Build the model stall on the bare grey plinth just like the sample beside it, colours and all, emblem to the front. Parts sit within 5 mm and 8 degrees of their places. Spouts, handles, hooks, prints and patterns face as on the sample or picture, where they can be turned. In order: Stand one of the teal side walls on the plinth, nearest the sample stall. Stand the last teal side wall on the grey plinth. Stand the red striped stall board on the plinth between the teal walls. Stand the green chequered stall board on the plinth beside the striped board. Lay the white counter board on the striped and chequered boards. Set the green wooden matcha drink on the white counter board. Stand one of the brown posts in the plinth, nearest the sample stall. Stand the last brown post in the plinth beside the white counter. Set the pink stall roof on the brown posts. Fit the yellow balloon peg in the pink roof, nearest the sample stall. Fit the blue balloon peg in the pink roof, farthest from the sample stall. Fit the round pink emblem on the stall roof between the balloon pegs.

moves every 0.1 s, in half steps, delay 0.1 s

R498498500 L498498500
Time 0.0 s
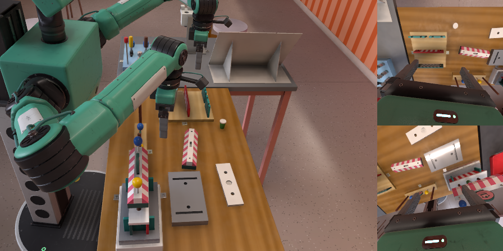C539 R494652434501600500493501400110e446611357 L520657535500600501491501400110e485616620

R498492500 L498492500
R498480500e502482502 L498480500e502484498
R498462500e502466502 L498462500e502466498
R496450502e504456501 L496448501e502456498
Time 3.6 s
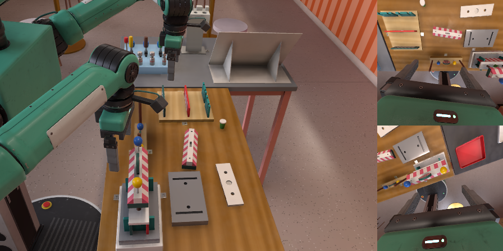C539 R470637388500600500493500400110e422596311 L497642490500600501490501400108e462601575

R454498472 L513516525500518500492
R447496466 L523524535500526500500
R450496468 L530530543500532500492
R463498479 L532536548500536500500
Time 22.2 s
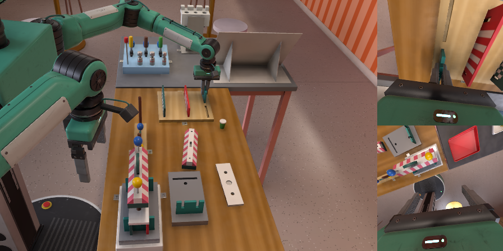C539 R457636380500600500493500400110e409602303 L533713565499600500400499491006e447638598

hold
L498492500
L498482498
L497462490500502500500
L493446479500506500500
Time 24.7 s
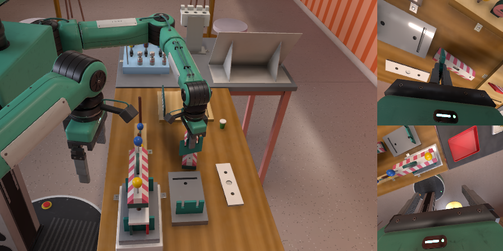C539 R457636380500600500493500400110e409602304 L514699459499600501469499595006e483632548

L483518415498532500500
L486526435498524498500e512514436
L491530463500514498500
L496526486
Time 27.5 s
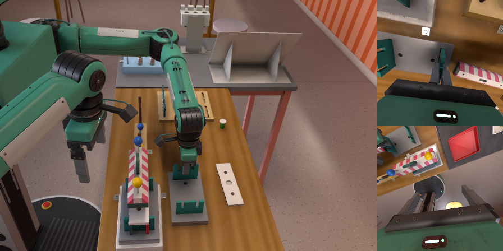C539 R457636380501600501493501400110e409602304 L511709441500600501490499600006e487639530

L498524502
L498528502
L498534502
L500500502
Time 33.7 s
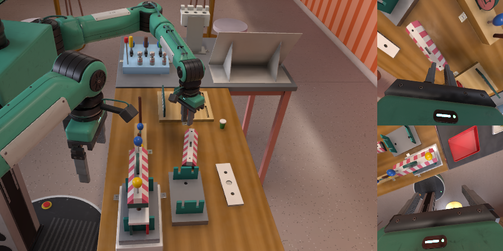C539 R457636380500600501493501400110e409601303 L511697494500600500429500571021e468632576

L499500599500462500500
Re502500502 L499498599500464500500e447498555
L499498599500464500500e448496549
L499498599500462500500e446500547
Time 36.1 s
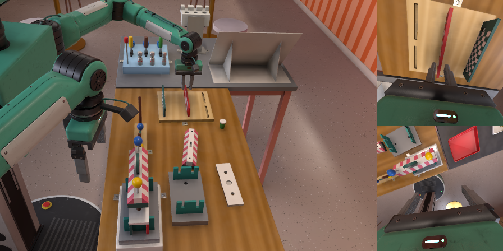C539 R457636380500600500493500400110e409602304 L512705560499600500400499491021e433636607

hold
L496502499
L496508499
L498520498
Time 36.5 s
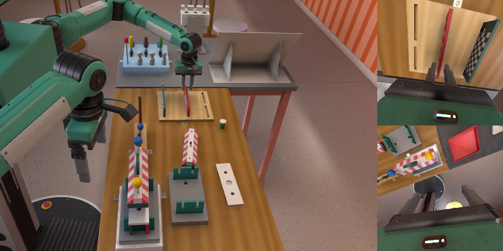C539 R457636380500600500493500400110e409602304 L512706559499600500400499491021e433636607

L498530500
L498536500e511502495
L498534500
L500524498
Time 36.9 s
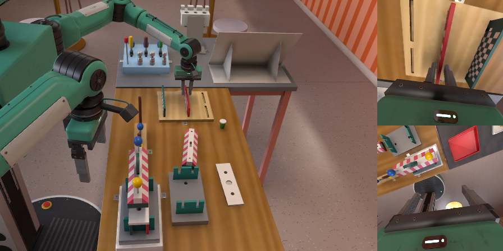C539 R457636380501600500493500400110e409602304 L512712559499600500400499491021e433637606

L498514500
L498504500502500500500
hold
hold
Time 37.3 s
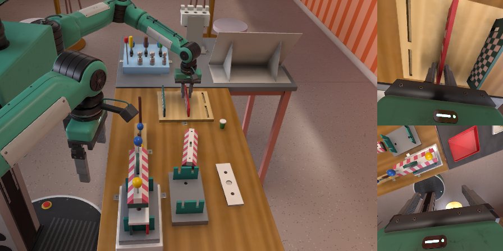C539 R457636380500600500493500400110e409602304 L512715559499600500400499491021e434637606

L498496500500500500479
hold
hold
L498498498
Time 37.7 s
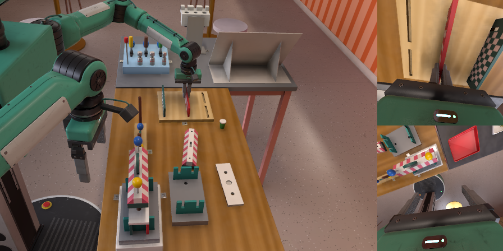C539 R457636380500600500493500400110e409602304 L512715559499600500400499491006e434637606

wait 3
L498492500
L498484498
L499462494
L500444486
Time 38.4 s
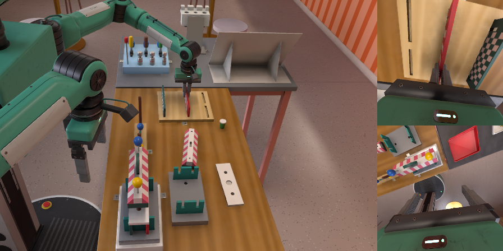C539 R457636380500600500493500400110e409602304 L512714559499600500400499491006e434637606

L501434460
L501436427
L504450403
L504466391e560484462
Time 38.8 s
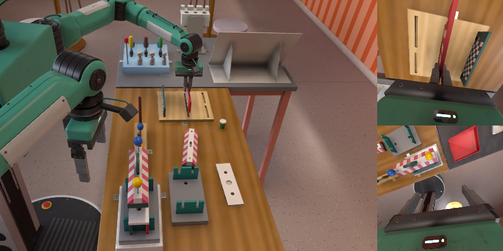C539 R457636380501600500493500400110e409602304 L512702551499600500400499491006e437635605

L504478387
L503482385
L503486383
L503486385e569496439
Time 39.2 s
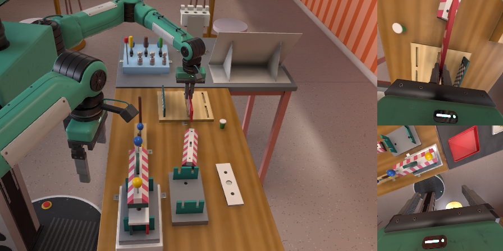C539 R457636380500600500493500400110e409602304 L513697528499600501400499491006e450632596

L503488385e568492433
L504486387e567490425
L504486387e563494423
L504486387e560494418
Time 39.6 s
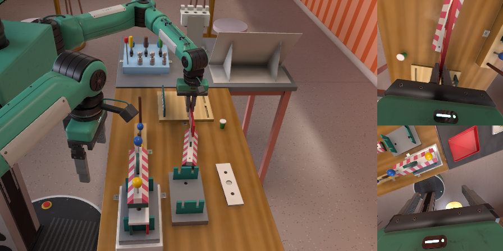C539 R457637380500600500493500400110e409602304 L514694503499600501400499491006e464631581

L503486385e557492412
L504488387
L504484387498500498500
L504486387
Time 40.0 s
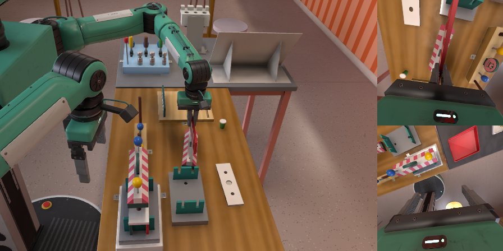C539 R457636380500600500493500400110e409602304 L515692479499600501400499491006e476629563

L504486387e537492398
L504488389
L504490389
L503496395
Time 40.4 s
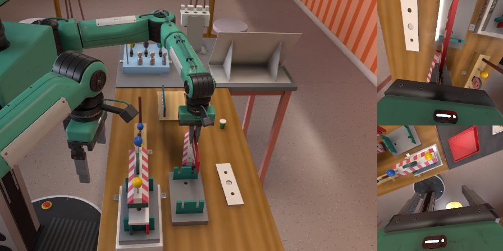C539 R457636380500600500493500400110e409602304 L517689455499600501400499491006e484628542

L503508411500500498500
L501520431e507512431
L499524464e505512457
L498522488e502508482
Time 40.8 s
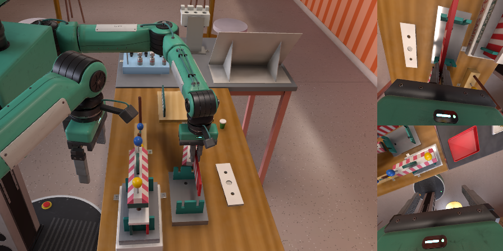C539 R457636379501600501493501400110e409602304 L517691435499600501400499491006e487630524

L498516502e501512494
L499510504e500512500
hold
hold
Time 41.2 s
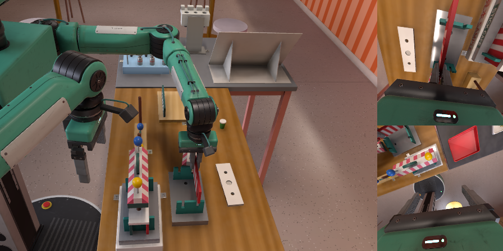C539 R457636380501600500493501400110e409601304 L517695433500600500400500491006e488632522

hold
hold
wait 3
L499498504
hold
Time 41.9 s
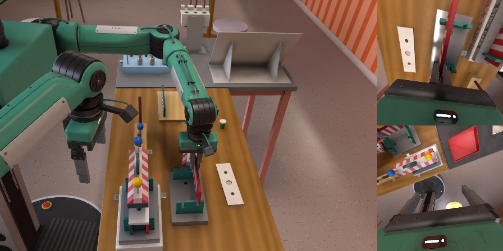C539 R457636380500600501493501400110e409601303 L517695434500600500400500491006e488632522

hold
hold
L498502502
L498508502
L498518502
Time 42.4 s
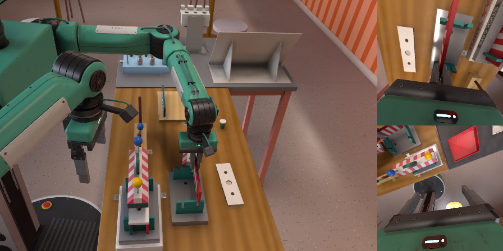C539 R457636380501600501493501400110e409601304 L517696434500600501400500491006e488632522

L498528502500502500500
L498532502
L498532502
L496526502
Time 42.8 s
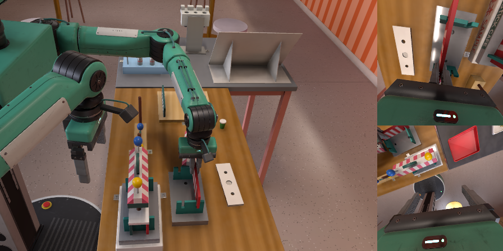C539 R457636380500600501493501400110e409601304 L518702434500600501400500492006e488635522

L496518502
L498512500
L498508502
L498502502
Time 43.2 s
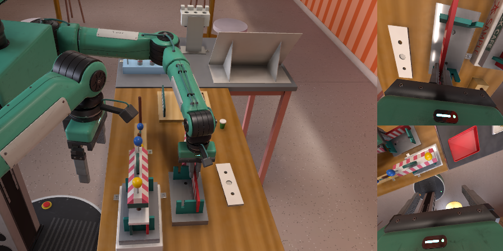C539 R457636380501600501493501400110e409601304 L517706434500600500400500492006e488638522

hold
hold
L498502502
L498508502
L498518502
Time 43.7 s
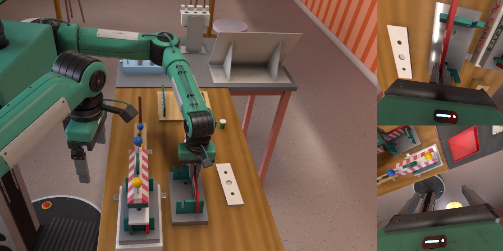C539 R457636380501600501493501400110e409601304 L517707434500600501400500492006e488638522

L498524502e499508496
L498520502
L498512502500500500515
hold
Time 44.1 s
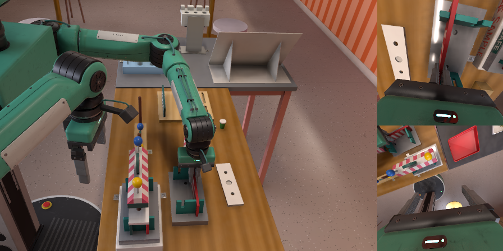C539 R457636380500600501493501400110e409602304 L517711434500600500400500492010e488640521

hold
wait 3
L498492502
L498484502
L498468502
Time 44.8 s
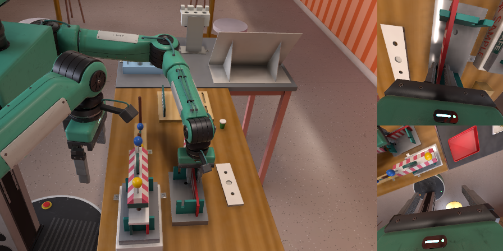C539 R457636380500600501493501400110e409602304 L517711434500600501400500492021e488640521

L497454504
L492444519
L487444542
L481456573e493472569
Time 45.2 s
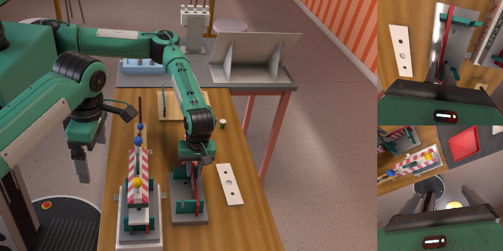C539 R457636380500600501493501400110e409602304 L517703435500600501400500492021e488636523

L474474598e486478593
L472488610
L470496613
L470498613
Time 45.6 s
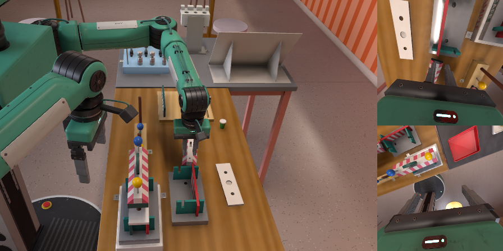C539 R457637380500600501493501400110e409602304 L513697453500600500400500492021e485632542

L470500613e460498600
L470500613e452494601
L470498613
L470500611
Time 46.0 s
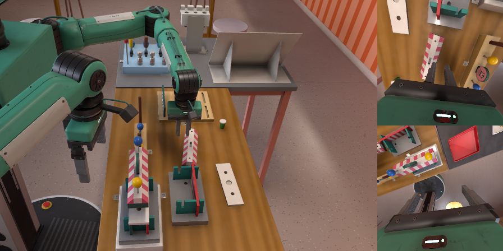C539 R457636380501600501493501400110e409601303 L507697477500600500400500492021e476631565

L470496613
L470498613
L470498611500498502500e426498580
L472500610e421496575
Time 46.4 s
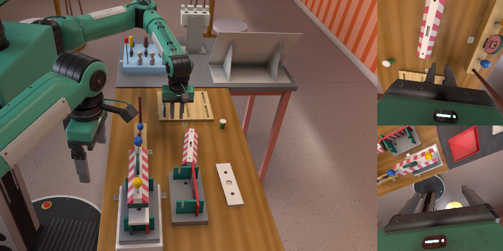C539 R457636380500600501493501400110e409602304 L501697501500600500400500492021e461632585

L472498610e416502571
L470498611e413506564
L470498611e409506560
L470502611e404506555
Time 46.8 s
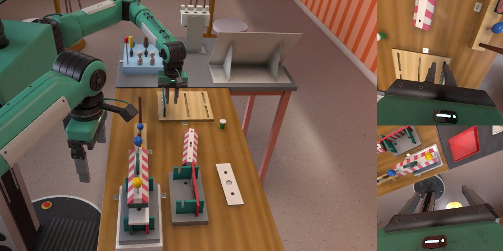C539 R457636380501600501493501400110e409601303 L496696524499600500400499491021e443632601

L472502609
L471508605
L474516596
L481528571
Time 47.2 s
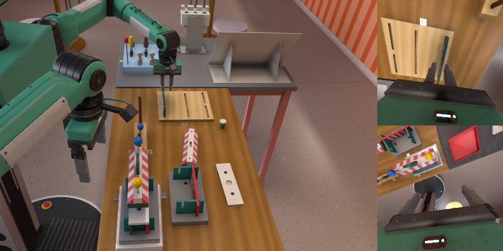C539 R457636380500600500493500400110e409602304 L490698547499600500400499491021e423633611

L487534542
L494528519
L499516504
hold
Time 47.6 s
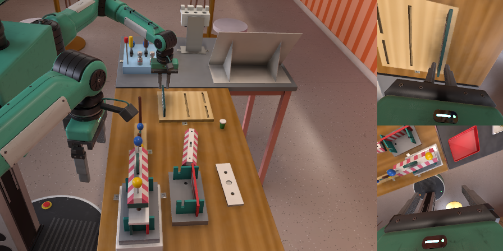C539 R457636380500600500493500400110e409602304 L487704558499600500400499491021e414635614

hold
hold
hold
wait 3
L498498496
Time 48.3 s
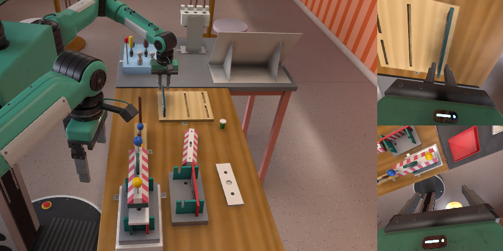C539 R457636380500600500493500400110e409602304 L487705558499600500400499491021e414635614

hold
hold
hold
L498504500
L498510500
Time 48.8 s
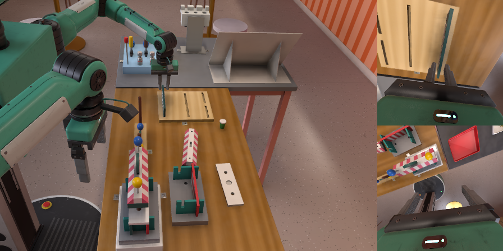C539 R457636380500600500493500400110e409602304 L487705557499600500400499491021e415635614

L496520499
L496530499
L496536499
L498534498
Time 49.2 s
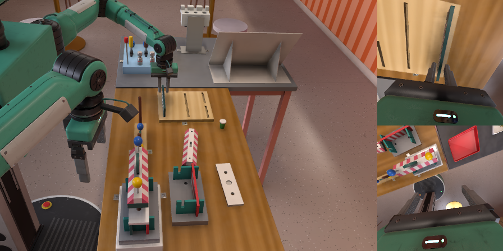C539 R457636380500600500493500400110e409602304 L487709557499600500400499491021e415636614

L498524500
L498514500
hold
L498500498
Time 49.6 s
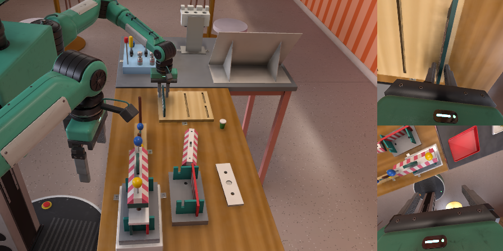C539 R457636380500600500493500400110e409602304 L487715557499600500400499491021e416637613

L498498498500500500479
hold
hold
hold
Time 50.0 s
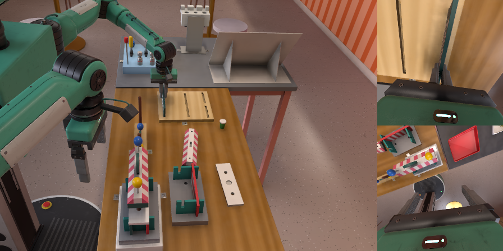C539 R457636380500600500493500400110e409602304 L487715557499600500400499491007e416637613

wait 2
L498492500
L498484500
L499462494
L500444486
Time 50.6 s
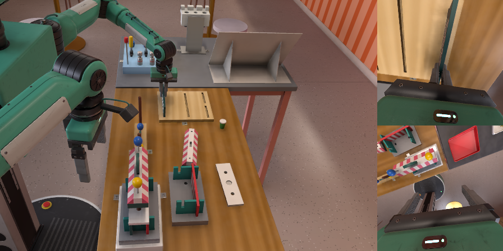C539 R457636380500600500493500400110e409602304 L487713557499600500400499491006e416637613

L505434459e526486495
L511436428e552484483
L516450403e577484470
L516468391e588488464
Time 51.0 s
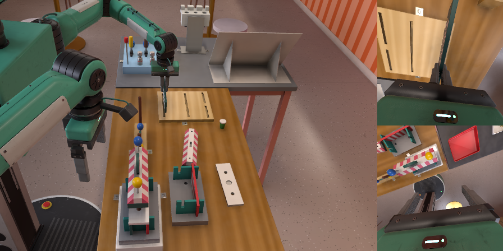C539 R457636380501600500493500400110e409601304 L489700547499600500400499491006e420634612

L516480389e597490453
L516484387e596490447
L516486387e595492441
Re502502502 L518486387e594492433
